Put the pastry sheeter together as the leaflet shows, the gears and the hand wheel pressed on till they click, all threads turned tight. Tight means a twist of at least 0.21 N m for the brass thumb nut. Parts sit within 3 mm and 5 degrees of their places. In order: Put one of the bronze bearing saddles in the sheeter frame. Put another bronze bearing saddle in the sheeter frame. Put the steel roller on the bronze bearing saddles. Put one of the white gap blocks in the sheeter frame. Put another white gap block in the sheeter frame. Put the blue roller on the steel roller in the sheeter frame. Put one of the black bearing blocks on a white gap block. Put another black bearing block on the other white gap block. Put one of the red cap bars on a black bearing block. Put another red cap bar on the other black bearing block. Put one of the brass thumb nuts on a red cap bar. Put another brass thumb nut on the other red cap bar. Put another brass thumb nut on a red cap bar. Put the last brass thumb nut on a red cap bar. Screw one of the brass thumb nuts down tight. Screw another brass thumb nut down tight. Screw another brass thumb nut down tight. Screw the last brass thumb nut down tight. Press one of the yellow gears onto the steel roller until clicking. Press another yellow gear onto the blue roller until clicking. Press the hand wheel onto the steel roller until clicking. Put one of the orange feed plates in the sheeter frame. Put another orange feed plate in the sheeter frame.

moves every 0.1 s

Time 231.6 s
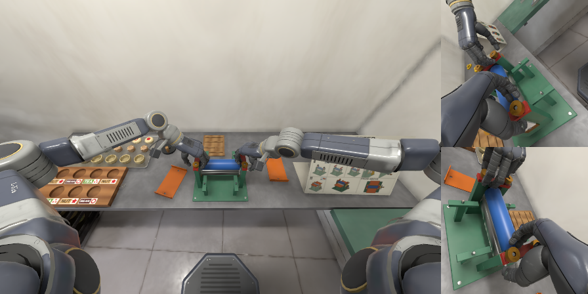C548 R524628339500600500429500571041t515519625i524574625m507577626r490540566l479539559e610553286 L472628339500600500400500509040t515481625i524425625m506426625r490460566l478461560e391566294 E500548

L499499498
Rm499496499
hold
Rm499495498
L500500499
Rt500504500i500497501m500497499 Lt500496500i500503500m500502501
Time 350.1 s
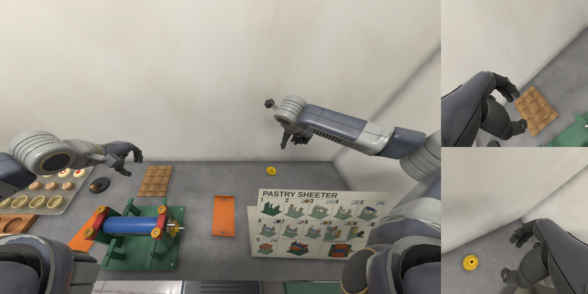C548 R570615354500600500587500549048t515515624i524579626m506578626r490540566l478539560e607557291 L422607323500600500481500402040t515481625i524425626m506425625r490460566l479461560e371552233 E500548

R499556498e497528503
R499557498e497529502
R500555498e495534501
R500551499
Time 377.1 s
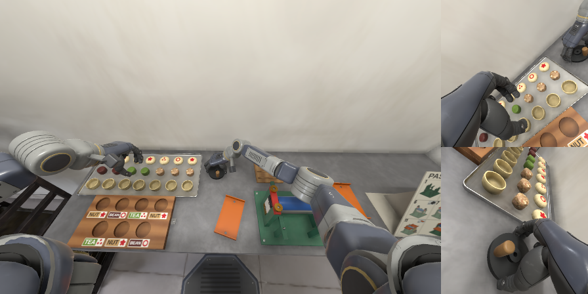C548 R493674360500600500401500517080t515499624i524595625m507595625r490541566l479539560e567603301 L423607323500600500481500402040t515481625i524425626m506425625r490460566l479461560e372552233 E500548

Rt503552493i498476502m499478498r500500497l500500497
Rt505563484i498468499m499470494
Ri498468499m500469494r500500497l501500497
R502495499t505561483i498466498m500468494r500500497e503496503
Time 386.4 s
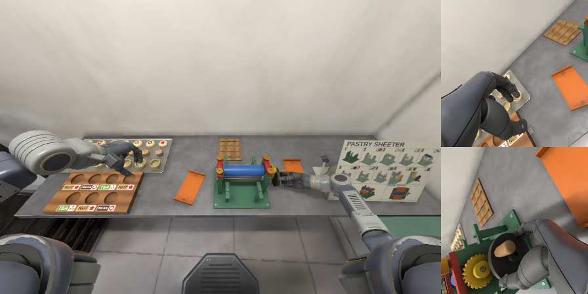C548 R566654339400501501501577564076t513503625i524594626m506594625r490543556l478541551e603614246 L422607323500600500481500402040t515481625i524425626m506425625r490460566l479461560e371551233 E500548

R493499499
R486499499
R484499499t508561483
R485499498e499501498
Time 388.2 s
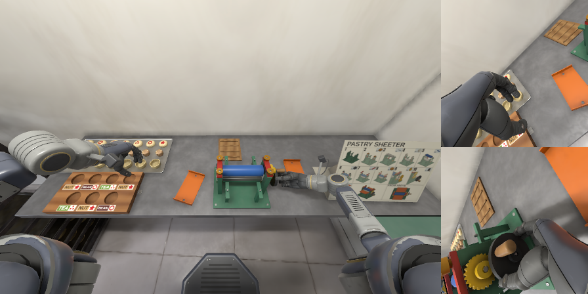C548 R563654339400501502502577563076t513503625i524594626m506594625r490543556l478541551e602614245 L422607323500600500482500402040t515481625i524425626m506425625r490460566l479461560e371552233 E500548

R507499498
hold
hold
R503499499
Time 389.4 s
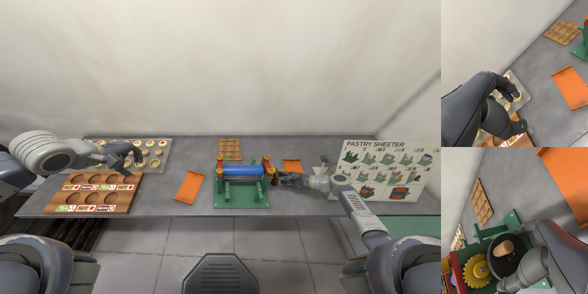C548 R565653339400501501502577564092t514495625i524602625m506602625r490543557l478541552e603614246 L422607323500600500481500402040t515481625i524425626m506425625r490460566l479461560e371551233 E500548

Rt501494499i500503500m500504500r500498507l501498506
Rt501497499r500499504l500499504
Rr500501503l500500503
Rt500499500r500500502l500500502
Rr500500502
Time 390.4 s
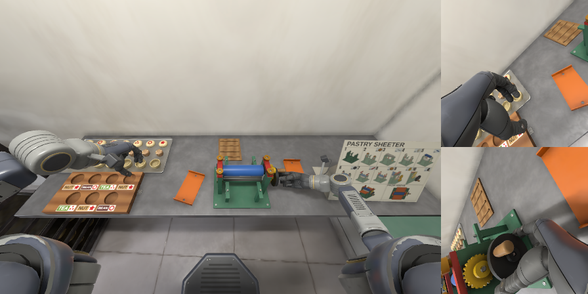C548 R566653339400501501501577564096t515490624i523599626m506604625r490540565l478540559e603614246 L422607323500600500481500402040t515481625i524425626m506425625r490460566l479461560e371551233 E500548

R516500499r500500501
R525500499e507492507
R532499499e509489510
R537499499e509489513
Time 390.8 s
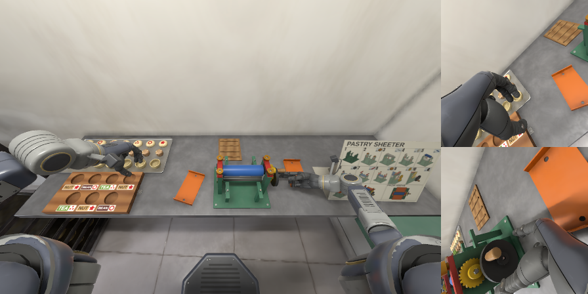C548 R577653339400501501501577563096t515490624i523599626m506604625r490540566l479539560e606611249 L422607323500600500481500402040t515481625i524425626m506425625r490460566l479461560e371551233 E500548

R540499499e508488517
R538500499
R534499500
R527499499
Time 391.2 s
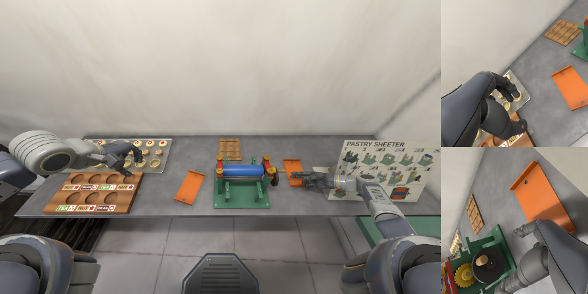C548 R592653339400501501501577564096t515490624i523599626m506604625r490540566l479539560e608606256 L422607323500600500481500402040t515481625i524425626m506425625r490460566l479461560e371551233 E500548

R520499499
R510500499
R503499499
hold
hold
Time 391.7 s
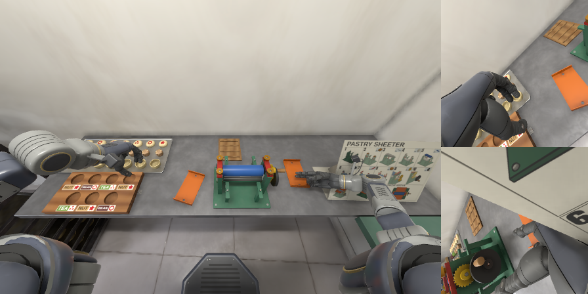C548 R597653339400501501501577564096t515490624i523599626m506604625r490540566l479539560e609604260 L422607323500600500481500402040t515481625i524425626m506425625r490460566l479461560e371551233 E500548

R492496494t500506501i500501499m500496500
R483491489t500514501i500493499m500488500
R476485485m500488500e503506464
R474478484t500511500m500488500
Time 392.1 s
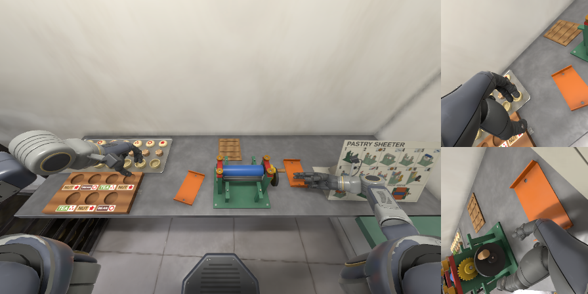C548 R591650335400501501502577564077t515501625i523593626m506595625r490540566l479539560e609606250 L422607323500600500481500402040t515481625i524425626m506425625r490460566l479461560e371551233 E500548

R480470488t500509499i501493499m500488500
R489463493t500511500i501489500m500488500
R496455497t500511500i500488500m500488500e510487488
R500447499t500511500i500488500m500488500e513482492
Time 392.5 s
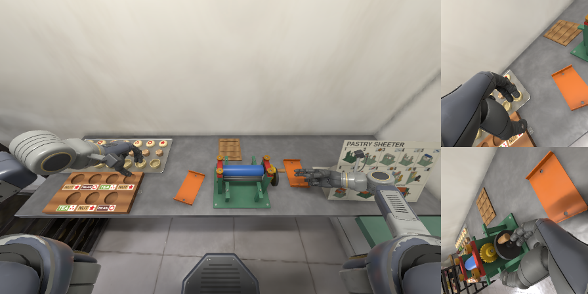C548 R585634332400501502502577563053t515513625i524582625m506581625r490540566l479539560e612604240 L422607323500600500481500402040t515481625i524425626m506425625r490460566l479461560e371551234 E500548

R500441499t500509500i500488500m500488500e513479494
R498438498501499500500t500509500i500488500m500489500e513477495
R493438495501499498500t500508500i500495500m500495500e513476494
R485441490502498495500t500503500i500495500m500497500e511477492
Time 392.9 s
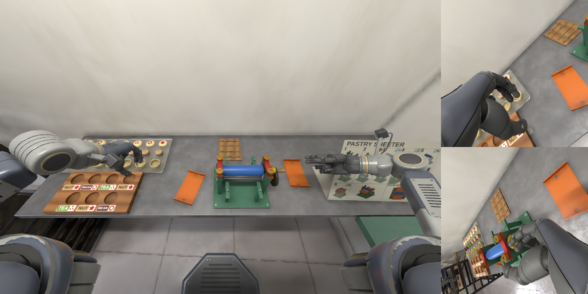C548 R584608332400503501503577564029t515524625i524569626m506567625r490540566l479539560e617594237 L422607323500600500481500402040t515481625i524425626m506425625r490460566l479461560e371551233 E500548

R470455482503497490500i500499500e508480486
R457473475504496486500t501510497i499493498m500494498r500500499l500500499e504485482
R450495472505495484500t500502500i500498500m500499500r499500500l500501500e501491480
R448512471506494483500t501511497i499494499m500495498r500500499l500500499e499496483
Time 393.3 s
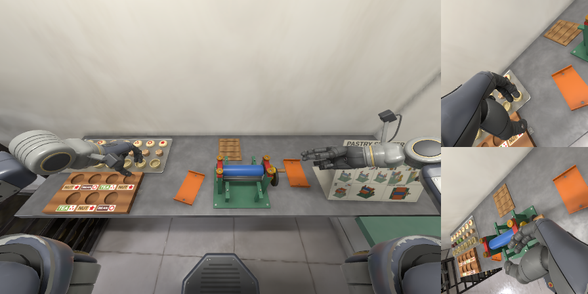C548 R567597322403523496514572568019t516531623i523565624m506564624r490540566l479539559e619587230 L422607323500600500481500402040t515481625i524425626m506425625r490460566l479461560e371551234 E500548

R448521471505494484500t500496501i500503501m500502501r500500501l500500501e498499487
R449524472505495484500t500497501i500502501m500502501e499497493
R449526474505495483500e503494503
R448527475505494482500e507491519
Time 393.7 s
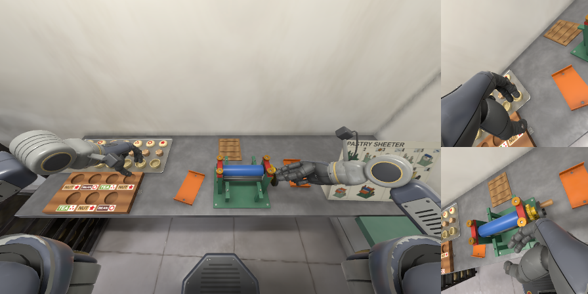C548 R545608311412547491526561575023t515528624i523567626m506566625r490540566l478539560e619585227 L422607323500600500481500402040t515481625i524425626m506425625r490460566l479461560e371551234 E500548

R447527479505494482500l500500499e508493542
R447527483505494482500e502503567
R451525489505495483500e489517582
R455523494506496485500
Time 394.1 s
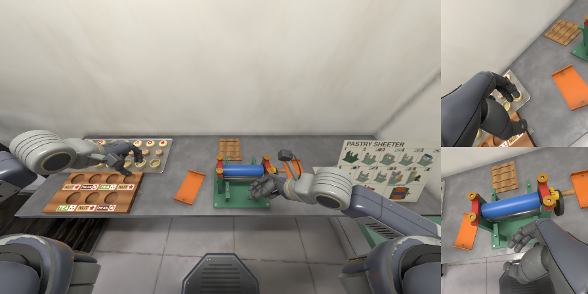C548 R523621303429569487533548581024t515527625i523567626m506566625r490540567l478539559e620587253 L422607323500600500481500402040t515481625i524425626m506425625r490460566l479461560e371551234 E500548

R457522498506497485500
R458522500505497485500
R458522501504496486500e439512572
R456523504505495485500e431507562
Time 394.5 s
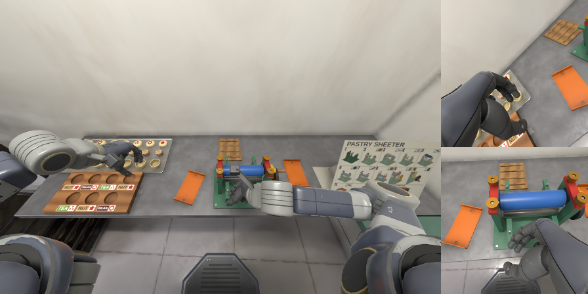C548 R505631303446584489537535586024t515527625i523567626m506566625r490540567l478539559e599595288 L423607323500600500481500402040t515481625i524425626m506425625r490460566l479461560e371551233 E500548

R453524507505495484500e424505552
R450526509505495483500e420502541
R447529512506494483500e418499529
R446529513506494482500e419496518
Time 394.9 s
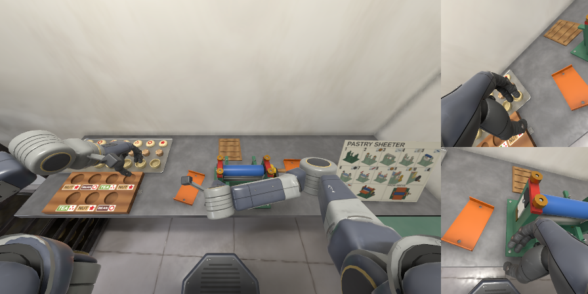C548 R485644309471595493537518591024t515527625i523567626m506566625r490540567l478539559e564595306 L423607323500600500481500402040t515481625i524425626m506425625r490460566l479461560e371551233 E500548

R449528512506494483500e423495507
R454525511505495485500e432495498
R462521509504496488500e444495493
R472519506503496491500
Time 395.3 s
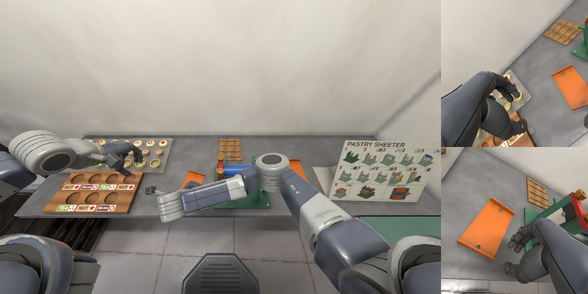C548 R466655314495600498533503594024t515527625i523567626m506566625r490540567l478539559e535594307 L423607323500600500481500402040t515481625i524425626m506425625r490460566l479461560e372551233 E500548

R484519504502497495500
R493516502501499498500
hold
hold
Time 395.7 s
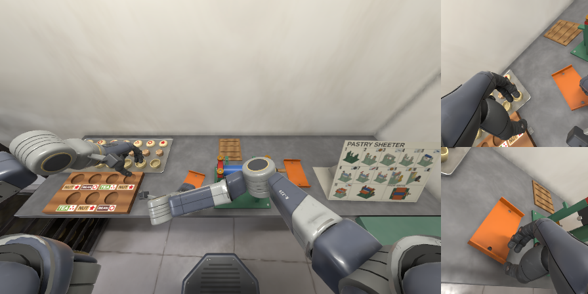C548 R461662316500600500532500595024t515527625i523567626m506566625r490540567l478539559e528595304 L423607323500600500481500402040t515481625i524425626m506425625r490460566l479461560e372551233 E500548

hold
hold
hold
hold
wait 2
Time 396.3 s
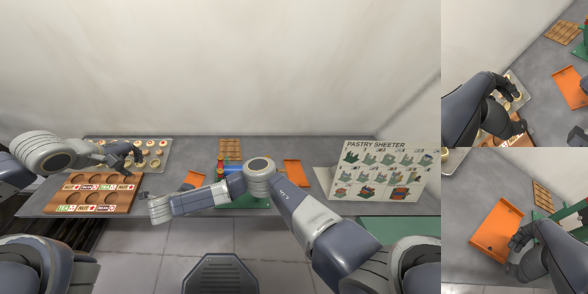C548 R461662316500600500531500595024t515527625i523567626m506566625r490540567l478539559e528595304 L423607323500600500481500402040t515481625i524425626m506425625r490460566l479461560e372551233 E500548

R500507500
R499514500
R499519500
R499520500
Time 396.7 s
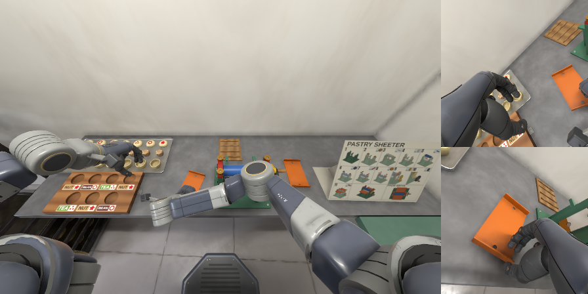C548 R460668316500600500531500595024t515527625i523567626m506566625r490540567l478539559e527597303 L423607323500600500481500402040t515481625i524425626m506425625r490460566l479461560e372551233 E500548

R500518500e495504496
R501513499
R501507499500499500500
hold
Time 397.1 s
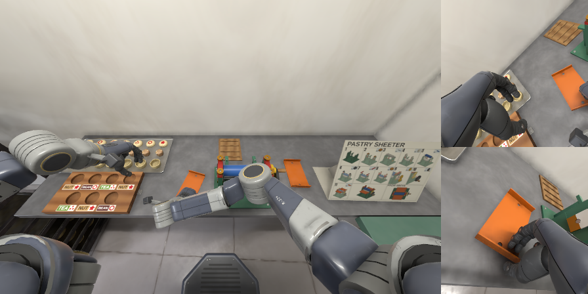C548 R460673317500600500531500595024t515527625i523566626m506566625r490540567l478539559e526598301 L423607323500600500481500402040t515481625i524425626m506425625r490460566l479461560e372551233 E500548

R501500499500500500500
Ri500500499
Rt500505500i500494500m500495500
Rt500506500
Rm500495500
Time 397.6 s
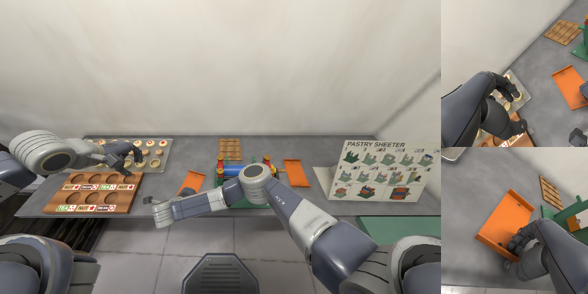C548 R460673317500600500531500595016t515531625i524562626m506562626r490540567l478539559e526598301 L423607323500600500481500402040t515481625i524425626m506425625r490460566l479461560e372551233 E500548

Rt500505500i500493500m500494500
Rt500505500i500498499m500495500
R501501498t500505500m500494500
Rt500505500m500494500
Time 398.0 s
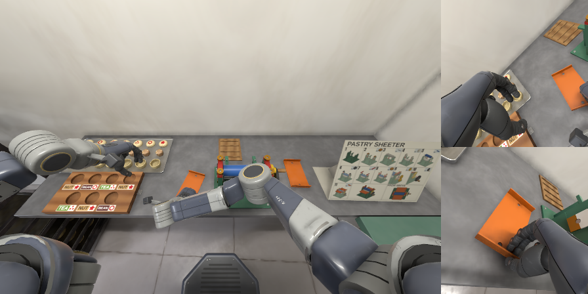C548 R460673317500600500531500595005t515537625i524559625m506555625r490540567l478539559e526598301 L423607323500600500481500402040t515481625i524425626m506425625r490460566l479461560e372551233 E500548

Rt500505500m500495500
Rm500496500
Rt502522491i498490497m499491495r500500498l501500499
Rt506541475i497479491m498481487r500500497l501500497
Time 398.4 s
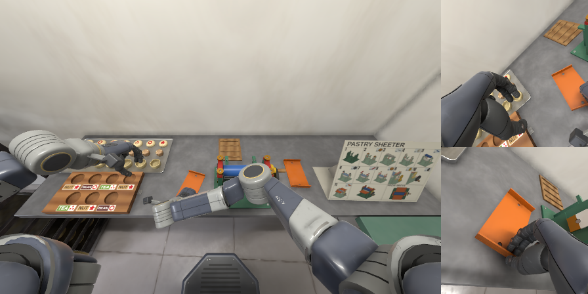C548 R460673316500600500531500595000t516541625i523555624m506553626r490540566l479539559e526598301 L423607323500600500481500402040t515481625i524425626m506425625r490460566l479461560e372551233 E500548

Rt509552458i495473485m497474480
R501499499501500500500t509549461i495478488m498473480r500500497
R501496499504500499500t508550460i493478488m497472480r500500497l501501497
R500492498507500498500t508549461i494477487
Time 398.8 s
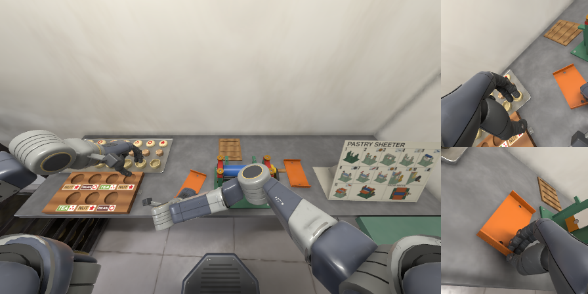C548 R460672316502600504531496595000t516543623i523554624m506553625r490540562l479540555e525598301 L423607323500600500481500402040t515481625i524425626m506425625r490460566l479461560e372551233 E500548

R500488497510500497500r500500497
R500486496513500496500i495475486r500500497l500500498
R500484496516501496500
R500482496517501495500t508547462r500501497l500500498
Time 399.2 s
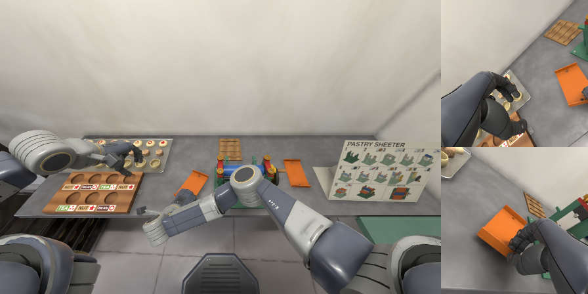C548 R460666316508597524530475592000t517544623i523556625m506554625r490540559l479540553e519597299 L423607323500600500481500402040t515481625i524425626m506425625r490460566l479461560e372551233 E500548

R500483497516500495500t508547463i495473484l500501498e480494492
R500485497515500495500t507546464i494471483m497470478
R500488497512500496500
R500491497509500497500t507545466r499501499l500501499
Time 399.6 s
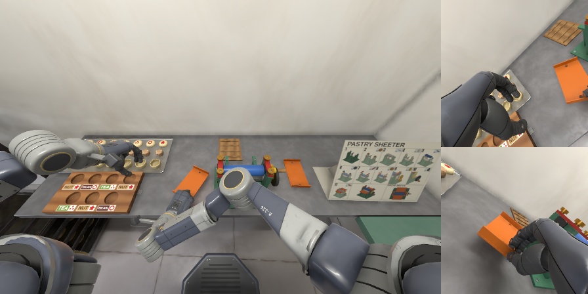C548 R460660316514590542527456585000t517545622i524557625m506554626r490541557l479541551e512596296 L423607323500600500481500402040t515481625i524425626m506425625r490460566l479461560e372551233 E500548

hold
R501498499502500500500
R501499499501500500500t506545466r500502499
hold
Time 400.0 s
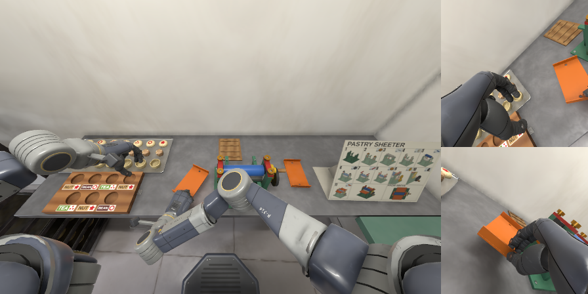C548 R460660316515588545527453584000t517545622i524557625m506553626r490542556l478542550e511596295 L423607323500600500481500402040t515481625i524425626m506425625r490460566l479461560e372551233 E500548

R502497499
R503488497
R504478496500499500500
R505470501497496500500
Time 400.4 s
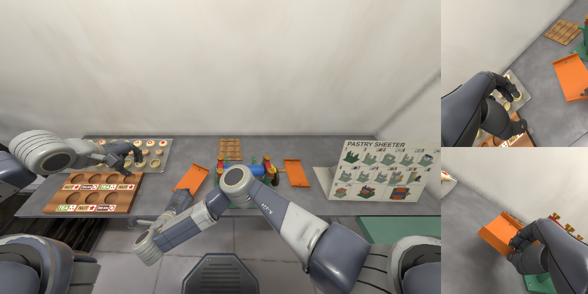C548 R461653315514589544526454585000t517545622i524557625m506553626r490543556l478542550e513594297 L423607323500600500481500402040t515481625i524425626m506425625r490460566l479461560e372551233 E500548

R506464509493493501500e521475526
R507459517489490501500e530468531
R510455524488488500500t505544467i494470482m497470477e540466531
R516452529488488500500e548465528
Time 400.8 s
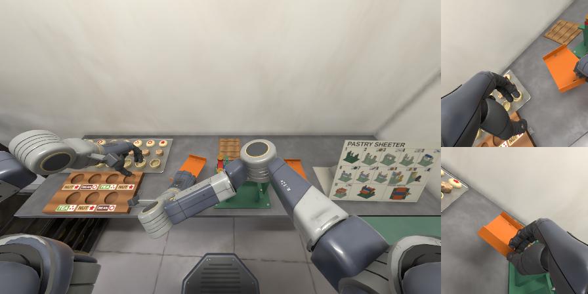C548 R464636323507595530512470595000t517545622i523557625m506553626r490543556l478542550e526582309 L423607323500600500481500402040t515481625i524425626m506425625r490460566l479461560e372551233 E500548

R523452532490489501500e552467522
R530455533493493501500e555471516
R537459533496496500500e552474509
R540461533498497500500e551477503
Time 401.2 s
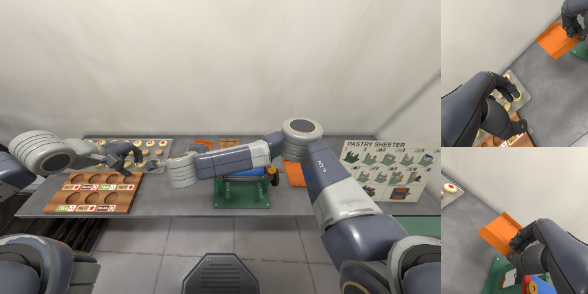C548 R478617338504598520502480598000t517545622i523557625m506553626r490543556l478542550e549569316 L423607323500600500481500402040t515481625i524425626m506425625r490460566l479461560e372551233 E500548

R541462533499498500500e552478499
R542463532499498500500e549479495
R543463531499498500500e548483490
R546463527498498501500t505543468i494469481e548485486
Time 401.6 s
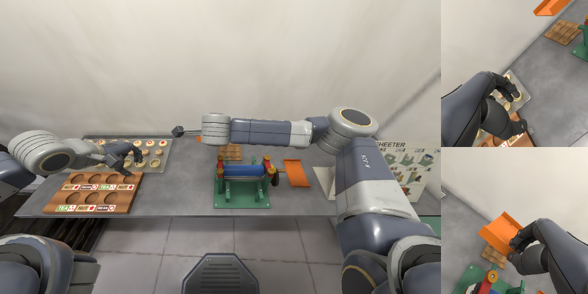C548 R496601352503598517499483599000t517545622i523557625m506553626r490543556l478542550e571560313 L423607323500600500481500402040t515481625i524425626m506425625r490460566l479461560e372551233 E500548

R550467520497498501500e548488482
R555471511497497500500e551490476
R559475503497496500500e552494470
R561480494497496500500e551502465
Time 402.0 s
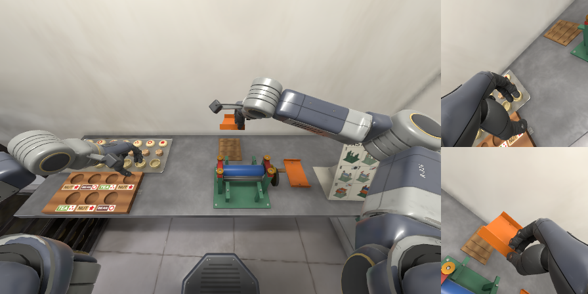C548 R520589355502599512494489599000t517545622i523557625m506553626r490543556l478542550e593555303 L423607323500600500481500402040t515481625i524425626m506425625r490460566l479461560e371551233 E500548

R561484487496496501500e548505460
R561489481495495501500e544507455
R560493478495495500500t504543469e540511452
R559498480496496500500e533515452
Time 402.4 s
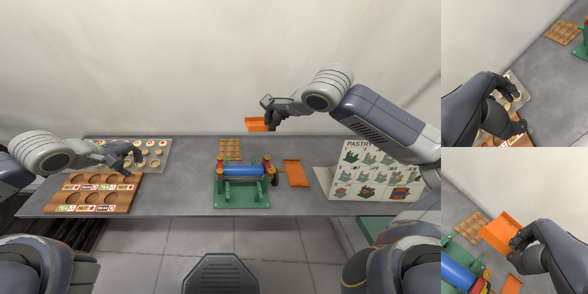C548 R546585347501600504487496599000t517545622i523557625m506553626r490543556l478542550e612559283 L422607323500600500481500402040t515481625i524425626m506425625r490460566l479461560e371551233 E500548

R556505486496496500500e525516455
R544516497
R532523507499499500500
R520523510
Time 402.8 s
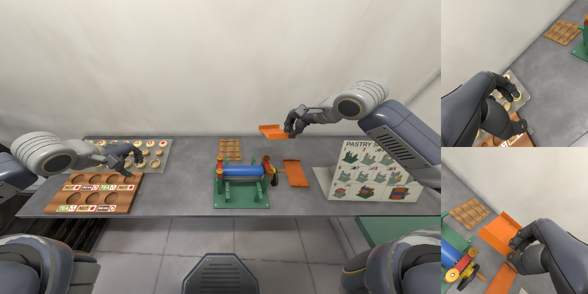C548 R564594347500600501484499599000t517544622i523557625m506553626r490543556l478542550e620568269 L422608323500600500481500402040t515481625i524425626m506425625r490460566l479461560e371552233 E500548

R512518510
R505510505
hold
Rt504543470i494469480m497470476
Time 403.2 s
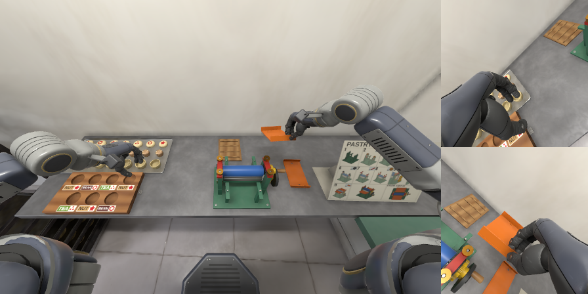C548 R566598349501600501484500599000t517544623i523557625m506553626r490543556l478542550e620572267 L422608323500600500481500402040t515481625i524425626m506425625r490460566l479461560e371551233 E500548

L500499498
hold
hold
hold
R499498499
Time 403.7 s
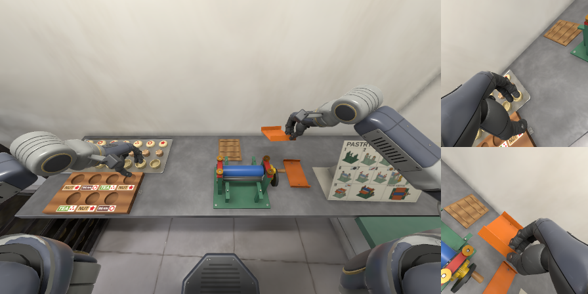C548 R566598349501600501484499599000t517544623i523557625m506553625r490543556l478542550e620572267 L422608323500600500481500402040t515481625i524425626m506425625r490460566l479461560e371551233 E500548

hold
hold
hold
B500497500
B500487500
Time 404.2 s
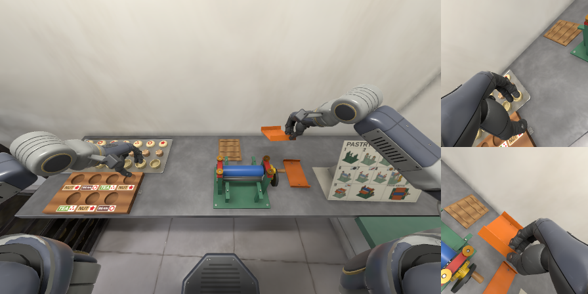C548 R566597349501600501484499599000t517544623i523557625m506553625r490543556l478542550e620571267 L422608323500600500481500402040t515481625i524425626m506425625r490460566l479461560e371551233 E500548

B499474501
B499461501
B499451501
R506500498500500501500 B499445502
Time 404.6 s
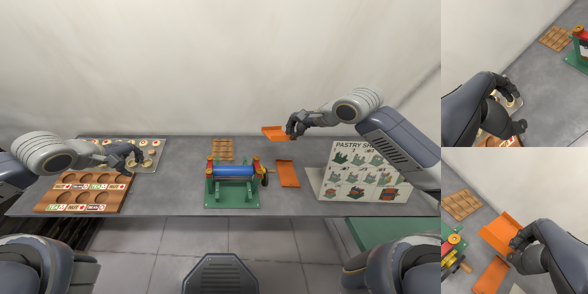C548 R567597349501600501484499599000t517544623i523557625m506553625r490543556l478542550e622572267 L424608323501600500481500402040t515481625i524425626m506425625r490460566l479461560e373551234 E500548

R502500499 B499442502
Ri494468479 B499444502
B499449502
B499457501
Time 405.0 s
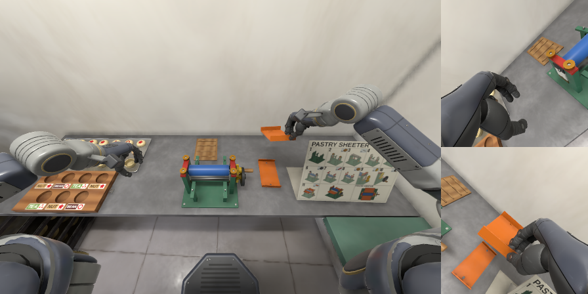C548 R565598349500600500484500599000t517544623i523557625m506553625r490543556l478542550e618571268 L422607323500600500481500402040t515481625i524425626m506425625r490460566l479461560e370551233 E500548

B499468500
B500481500
hold
hold
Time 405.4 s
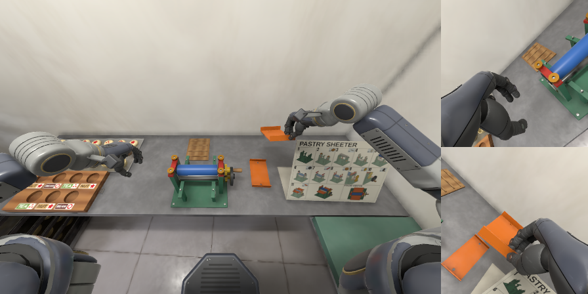C548 R564598349500600500484500599000t517544623i523557625m506553625r490543556l478542550e617571268 L421607323500600500481500402040t515481625i524425626m506425625r490460566l479461560e369552233 E500548

hold
hold
hold
hold
